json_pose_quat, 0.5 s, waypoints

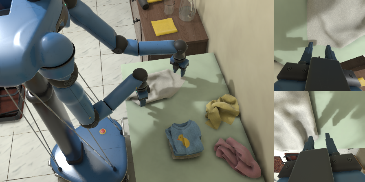R 373 -19 853, 0 -1 -100, 18 -98 1, 37. L 619 150 853, 7 4 -100, -70 72 -2, 39. Base. Camera 297 -898 2172, 4 58 -81, 99 -13 -5
{"right": {"position": [0.373, -0.019, 0.853], "rotation": [0.003, 0.996, 0.092, -0.001], "gripper": 0.037}, "left": {"position": [0.619, 0.150, 0.853], "rotation": [0.039, -0.376, 0.926, 0.006], "gripper": 0.039}, "base": [0.000, 0.000, 0.000]}

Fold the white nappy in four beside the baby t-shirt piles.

{"right": {"position": [0.376, -0.003, 0.828], "rotation": [0.001, 0.996, 0.092, -0.001]}, "left": {"position": [0.641, 0.134, 0.825], "rotation": [0.017, -0.376, 0.926, 0.011]}}
